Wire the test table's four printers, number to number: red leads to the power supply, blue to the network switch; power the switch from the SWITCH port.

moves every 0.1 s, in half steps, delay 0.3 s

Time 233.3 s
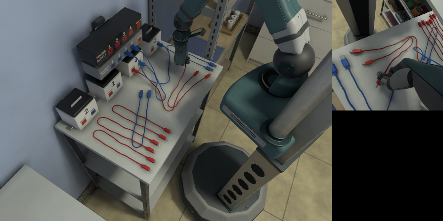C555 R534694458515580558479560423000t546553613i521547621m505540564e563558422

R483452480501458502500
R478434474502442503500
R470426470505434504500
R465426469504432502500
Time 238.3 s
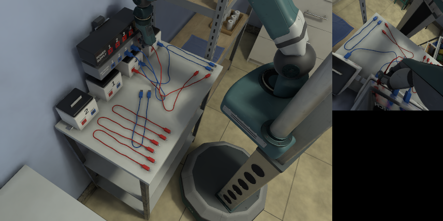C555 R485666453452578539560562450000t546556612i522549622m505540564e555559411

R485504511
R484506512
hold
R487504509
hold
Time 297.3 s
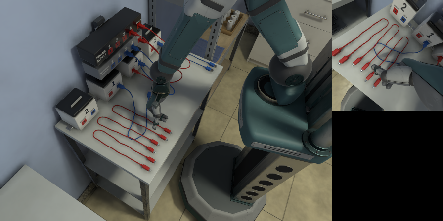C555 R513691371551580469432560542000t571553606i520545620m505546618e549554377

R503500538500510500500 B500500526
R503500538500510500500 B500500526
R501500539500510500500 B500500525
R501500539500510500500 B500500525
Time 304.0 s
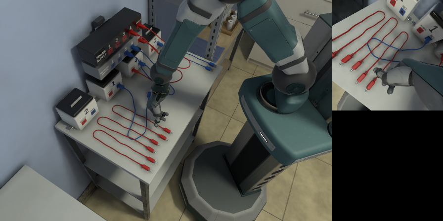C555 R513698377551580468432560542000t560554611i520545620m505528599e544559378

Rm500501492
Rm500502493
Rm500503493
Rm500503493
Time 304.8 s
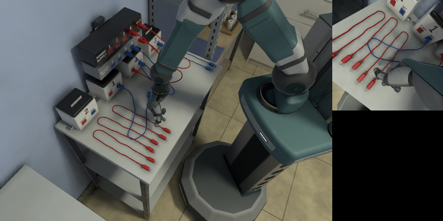C555 R513698377551580468432560542000t559554610i520545620m505530578e544559378

R529520482500506500500m500503496
R532524479500506500500m500503496
R525526484500504500500m500503496
R511526492m500503497
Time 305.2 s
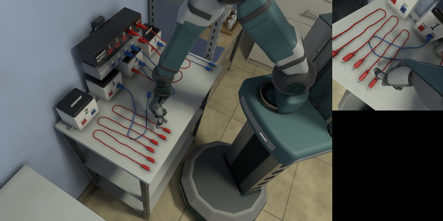C555 R515700375551580467433560543000t559554610i520545620m505534570e544559378

R503520498m500504497
R500510500
hold
hold
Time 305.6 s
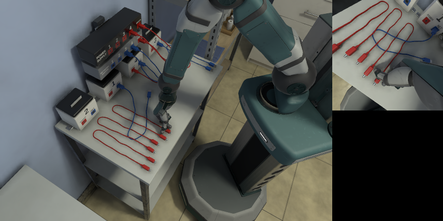C555 R520705372550580466434560545000t559554610i520545620m505538566e541562377

Rt488504502
Rt480505503
Rt480505502
R502502499t481503502
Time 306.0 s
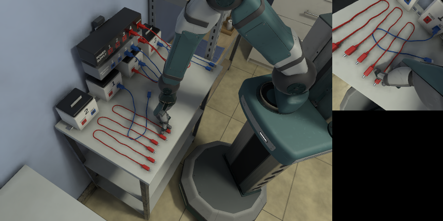C555 R520706372550580466434560545000t559554611i520545620m505540564e540563377

Rt481503502i501500500
Rt480502502i501499499
Rt480500502
Rt481499503
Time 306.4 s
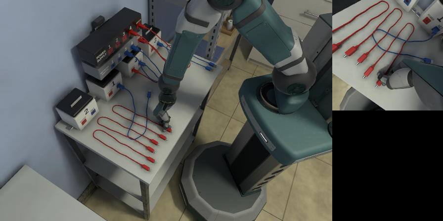C555 R519706372549580466434560545000t545555614i520546620m505540564e541562377

Rt483499503
Rt484500503
hold
hold
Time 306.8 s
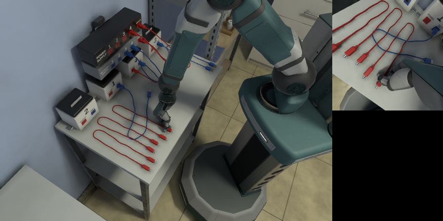C555 R519706372549580466434560545000t544553614i520545619m505540564e541562377

R503492498
R505478496500502500500
R510454497500510500500
R516436498500516500500
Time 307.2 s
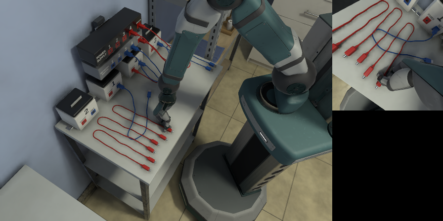C555 R519706372550580466434560545000t545552614i521545619m505540564e541563377

R517446500500514500500
R512468499500510500500
R504486499
hold
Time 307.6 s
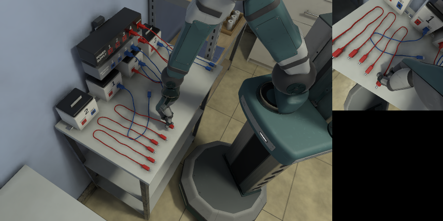C555 R522696372546580463437560550000t544552614i521547620m505540564e547556376

hold
hold
R504490502500514500500
R510474503500530500500
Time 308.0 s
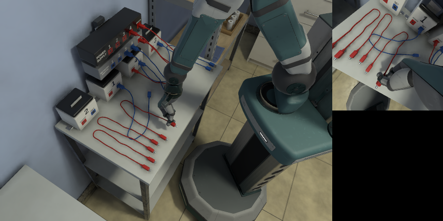C555 R523693372545580461439560552000t544552614i521547620m505540564e552552375

R517450503500552500500
R524430502500572500500
R527420503500584500500
R527420503498588501500
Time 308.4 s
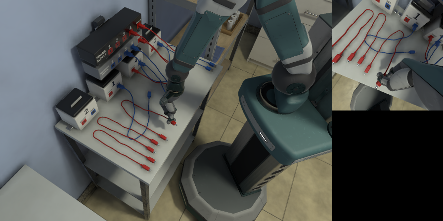C555 R523691372541580457444560558000t544552614i521547620m505540564e554550375

R522434503498586501500
R516450508498584501500
R506464515497584500500
R497472520497582500500
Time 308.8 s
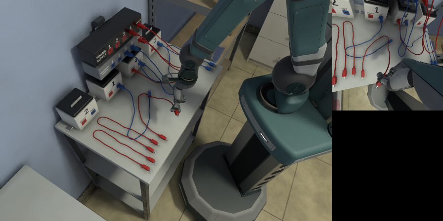C555 R527676372511580441483560578000t544552614i521547620m505540564e573540373

R493478520498582501500
R490480524498580501500
R495482531498578501500
R499488540498578501500
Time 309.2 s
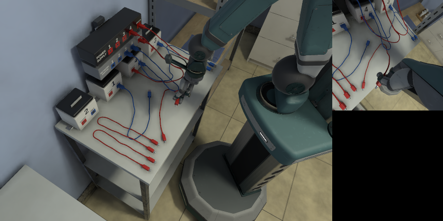C555 R527666375471579447535561571000t544552614i521547620m505540564e586536371

R510502557498574501500
R517514574498570501500
R526520583498568501500
R534522584498568501500
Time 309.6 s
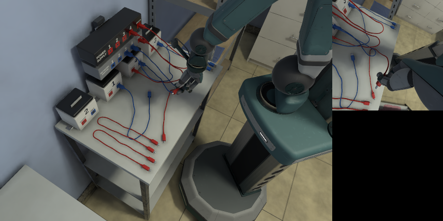C555 R525663383446578470567562541000t544552614i521547620m505540564e590535370

R541522584498568501500
R545524581498568501500
R548526579498564501500
R551528577500556500500
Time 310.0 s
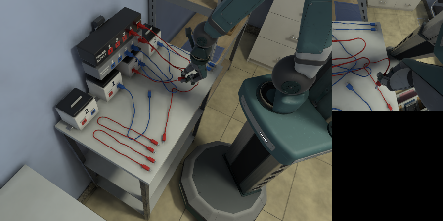C555 R530667399438578495578563509000t544552614i521547620m505540564e587536375

R552530571500548500500
R554534564500542500500
R558534556500540500500
R558534552500536500500
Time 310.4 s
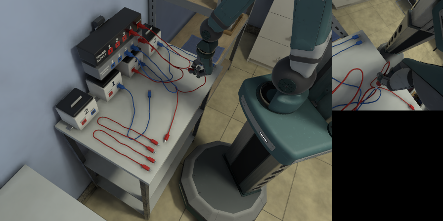C555 R540673418442578525572563471000t544552614i521547620m505540564e584537382

R542534558501532502500
R521534569501528502500
R493530575500520500500
R470526574
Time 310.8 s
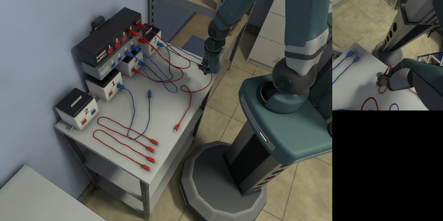C555 R552680431451578539562563452000t544552614i521547620m505540564e582540391

R453524571
R443524568
R436524562500496500500
R430522553500492500500
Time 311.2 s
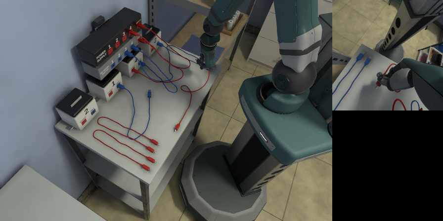C555 R549686446456578545555563445000t544552614i521547620m505540564e577547403

R426520544501490502500
R422520539501490502500
R422522535501490502500
R424522535501492502500
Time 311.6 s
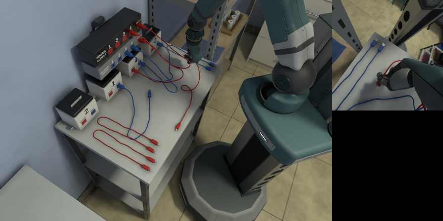C555 R535691458454578543558562447000t544552614i521547620m505540564e569555412

R429520535501494502500
R436520534500494500500
R442518532500494500500
R448516531
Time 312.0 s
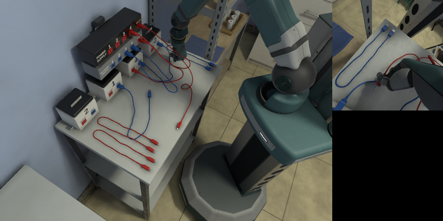C555 R519695465452578540560563451000t544552614i521547620m505540564e560564416

R459510525501498502500
R469506518501498502500
R481502511
R491502504
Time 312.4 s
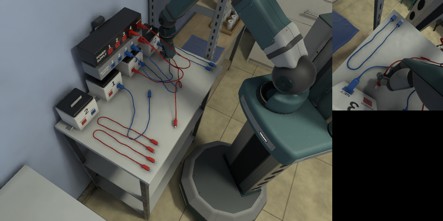C555 R508699471451578538562562453000t544552614i521547620m505540564e554573419

R497500502
hold
hold
hold
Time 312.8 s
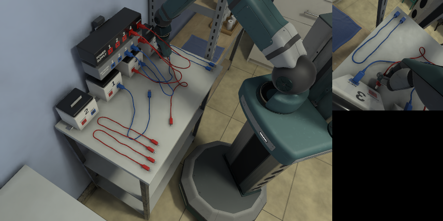C555 R503700474450578538562563453000t544552614i521547620m505540564e552577420

hold
hold
R492498503499498498500
R486498508498498497500
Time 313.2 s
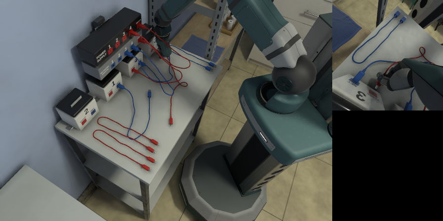C555 R503700474450578538562563454000t544552614i521547620m505540564e552577420

R484498509
R488500507499500498500
R489500505
R488502507500498500500
R486502508
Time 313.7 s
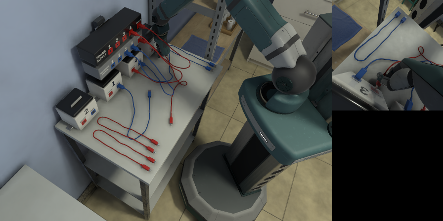C555 R501699475451579537563562453000t544552614i521547620m505540564e551579421

R484504509
R483504510
R481504511
R481504511
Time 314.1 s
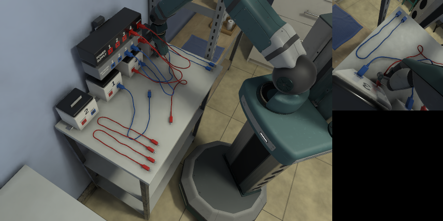C555 R499699475451579536564561453000t544554613i521548620m505540564e550580421

R483506510
hold
R486504508
hold
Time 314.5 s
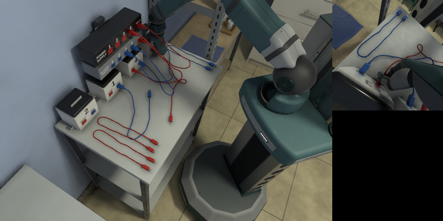C555 R498700476451579536564561453000t544555613i521549621m505540564e549582421

R489504508
R494502505
R498502501
R500502500
R499500498
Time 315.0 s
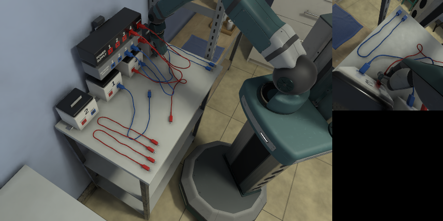C555 R498699476451579536564561453000t544555613i521549621m505540564e549582421

hold
hold
hold
Rt511491501i499495498
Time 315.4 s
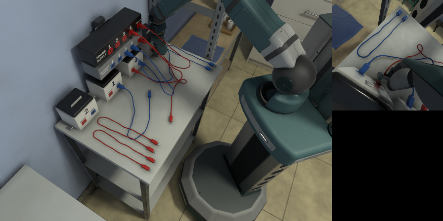C555 R498699476451579536564561453000t544554613i521548621m505540564e550581421

Rt511486504i499492497
Rt505485506i499491496
Rt507498499i500492496
R501500502t509508494i500497499
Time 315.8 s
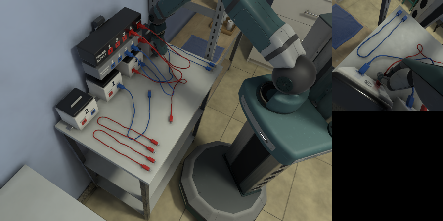C555 R498699476451579536564561453000t545553613i521548621m505540564e550581421

Rt506511494i500504502
Rt498508498i500506503
Rt494505501i501509504
Rt496502501i502510504
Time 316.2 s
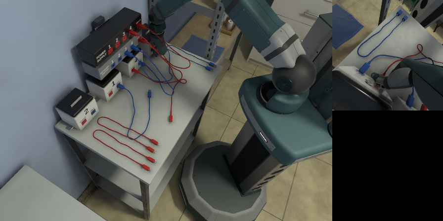C555 R498699476450579536564561454000t556542616i520538616m505540564e550581421

Rt498501500i502510503
Ri503509503
Ri502504501
Ri500497499
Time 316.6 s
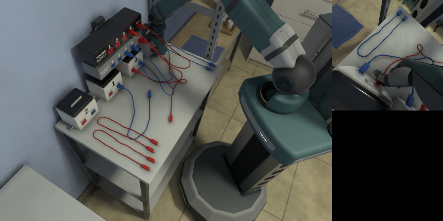C555 R498699476450579536564561454000t556552613i520544619m505540564e550581421

R502498499i498490497
R506494495i497485495
R516484488i498485494
R527474480i499486493
